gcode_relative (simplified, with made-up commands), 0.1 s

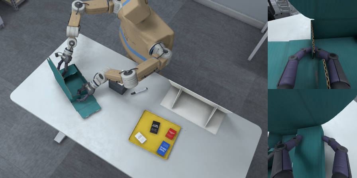R 630 -99 76, 64 29 -71, 3 -94 -35, 56, tips 0 -37 146, 0 36 146. L 615 116 18, 82 -8 -57, -5 -100 6, 0, tips 0 6 145, 0 -7 146. Base. Camera 850 1020 1602, -33 -41 -85, -83 55 5

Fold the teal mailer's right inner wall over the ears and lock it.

T1 G91 G1 X1.0 Y1.4 Z-4.0 A-4.0 B-0.7 C0.2 S31.4
T1 M100 (thumb) 0.0 4.8 -1.0
T1 M100 (index) 0.0 -7.0 -2.0
